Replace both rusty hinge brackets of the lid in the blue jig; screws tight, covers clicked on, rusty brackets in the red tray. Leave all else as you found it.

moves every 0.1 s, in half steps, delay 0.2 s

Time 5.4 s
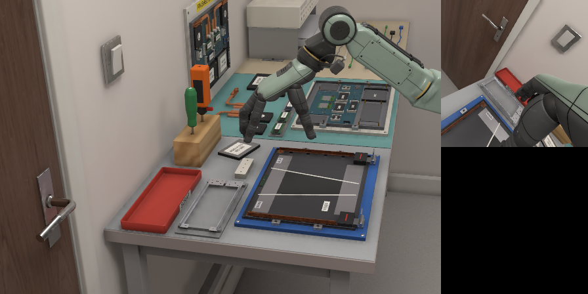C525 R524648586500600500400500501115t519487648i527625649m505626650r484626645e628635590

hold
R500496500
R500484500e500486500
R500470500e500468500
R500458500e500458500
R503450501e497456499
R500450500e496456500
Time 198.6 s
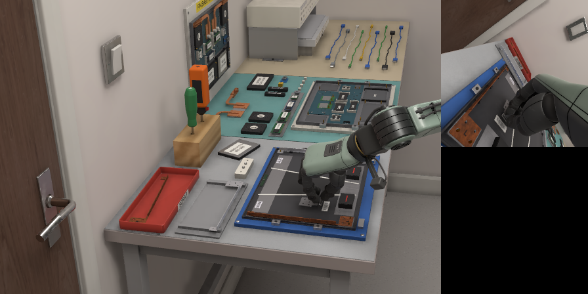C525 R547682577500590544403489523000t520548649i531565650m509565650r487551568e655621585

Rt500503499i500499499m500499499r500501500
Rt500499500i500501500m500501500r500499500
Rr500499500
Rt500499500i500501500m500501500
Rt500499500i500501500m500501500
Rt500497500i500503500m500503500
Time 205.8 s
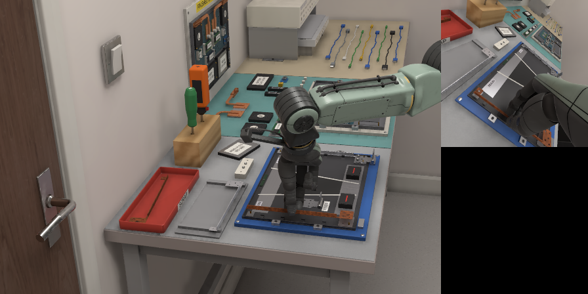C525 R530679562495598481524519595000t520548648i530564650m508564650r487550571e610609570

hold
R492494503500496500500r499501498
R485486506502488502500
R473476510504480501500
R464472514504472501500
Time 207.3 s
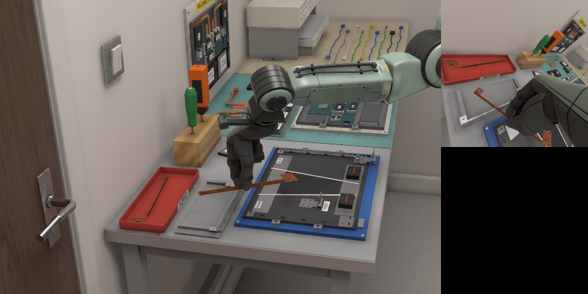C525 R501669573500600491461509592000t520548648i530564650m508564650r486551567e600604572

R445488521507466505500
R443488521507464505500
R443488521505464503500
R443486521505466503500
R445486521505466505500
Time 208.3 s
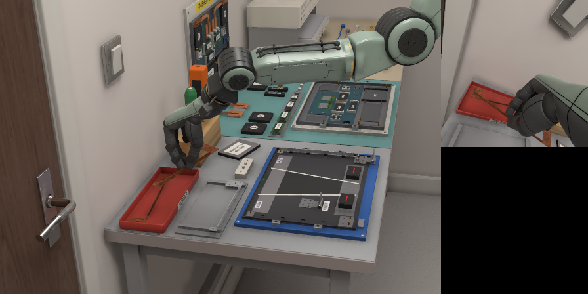C525 R470662585497600501413497549000t520548648i530564650m508564650r486551567e584592580

R464492514503478504500
R477494510503486504500t500510497
R492498503500494502500
hold
hold
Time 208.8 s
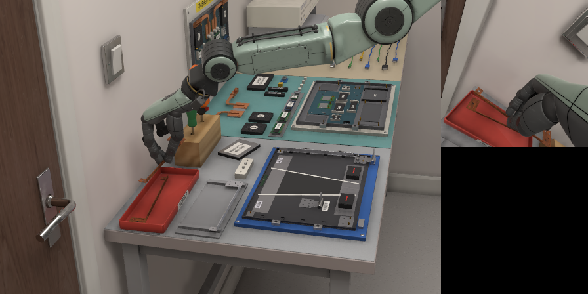C525 R460660589495600504405494529000t519548648i530564650m508564650r486551567e577584584

R500500500
hold
R500508500e500510500
R500522500e500526500
R500538500e500538500
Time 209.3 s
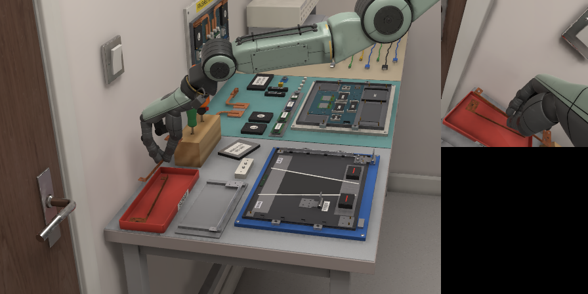C525 R460660589495600504405494529000t519548649i530564650m508564650r486551567e577585584

R500548500e498540500
R500550500e498538500
R500546500e498538500
R500540500e500540500
R500538500e500542500
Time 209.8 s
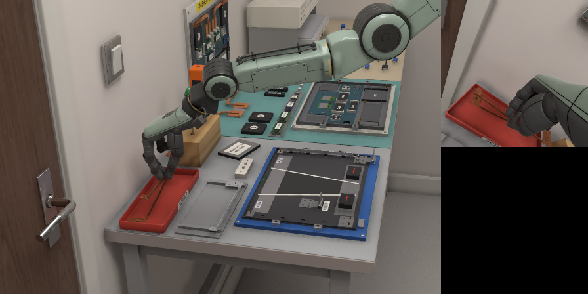C525 R460673589495600504405494529000t519548649i530564650m508564650r486551567e576595584

R500540500e500542500
R500542500e500542500
R500536500e502546500
R500522500e506542499
hold
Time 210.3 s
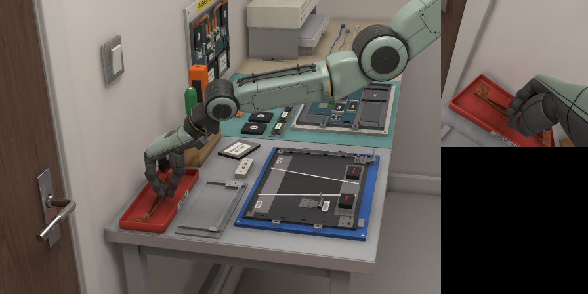C525 R460684589495600504405494529000t519548649i530564650m508564650r486551567e577607584

hold
hold
hold
hold
R500504500
R498506500
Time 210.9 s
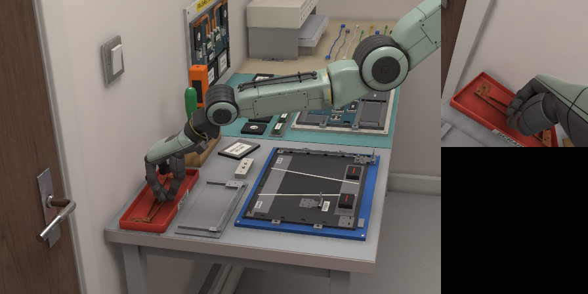C525 R460684589495600504405494529000t519548649i530564650m508564650r486551567e577610584

R498506500
R498506500t500508498i499497499m500495498
R500506500500502498500t500503499i500499499m500498499
Rt500499500i500501500m500501500
hold
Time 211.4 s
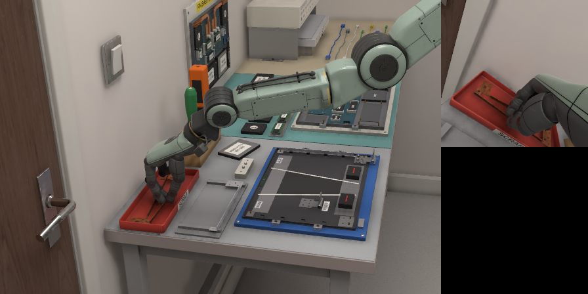C525 R460686589495600504405494530000t519548649i530564650m508565650r486551567e575608584

Rt500499500i500501500m500501500
Rt500499500i500501500m500501500
Rt500497500i500503500m500503500
Rt500493499i500506500m500506499r500499504
Rt500494500r500499506
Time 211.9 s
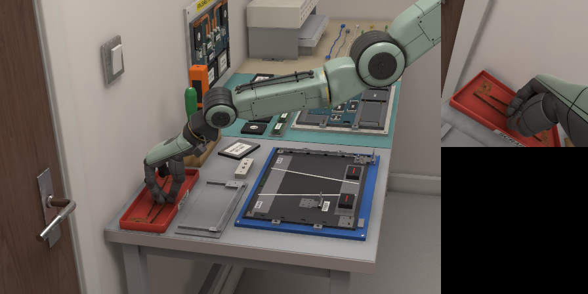C525 R460686589496600504405495530001t519546649i530566650m508566650r486551567e575607584

Rm500504500r501499506
Rr501499507
Rr500499506
Rr500499505
Rr500499503
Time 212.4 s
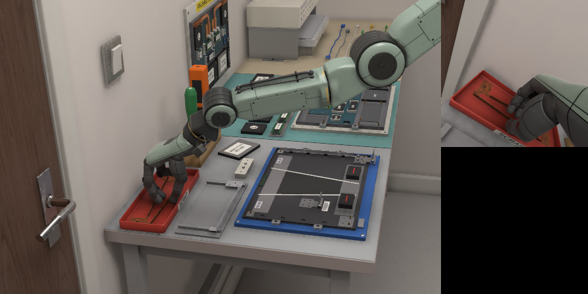C525 R460686589496600504405495530013t519540649i530572650m508572650r487549575e575607584

R500500500
R500498500
R500492500
R500482500
R504470499
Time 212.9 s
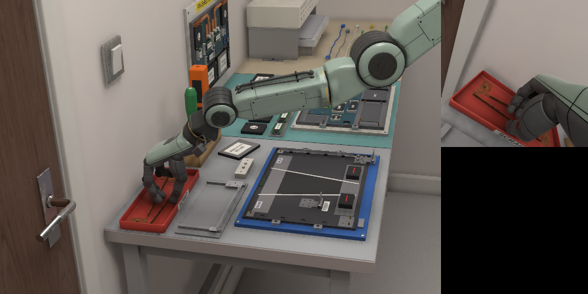C525 R460685589496600504405495530013t519540649i530572650m508572650r487548579e576608584

R512462496
R531472491500498498500
R548486486499496494500
R564498482497496492500
R572500479497498492500
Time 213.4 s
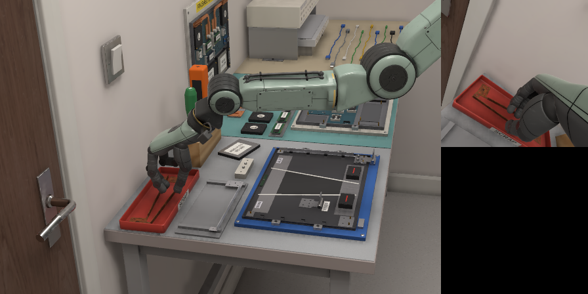C525 R466678587497600503404496529013t519540649i530572650m508572650r487548579e584617583

R577502478497498492500
R575502478497496492500
R573504478494496491500
R568504481494496491500
R552508486
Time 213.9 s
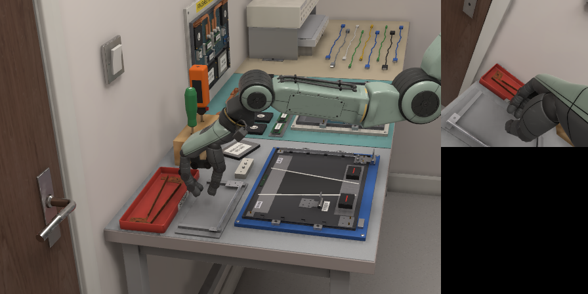C525 R486678581503600500404503526013t519540649i530572650m508572650r487548579e600630582

R539512488499498494500
R521516493
R508516499
R502512502
hold
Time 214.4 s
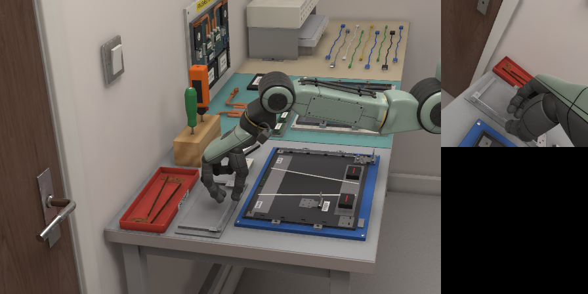C525 R495681579506600499403506524013t519540649i530572650m508572650r487548579e607634582

R500500500
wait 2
R500504500
R500510500
R500512500
R500512500
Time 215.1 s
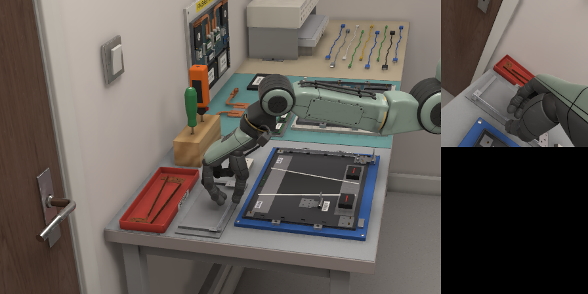C525 R495682579507600499403507524013t519540649i530572650m508572650r487548579e607634582

R500510500
R500508500
R500504500
hold
Rt500502500m500498500
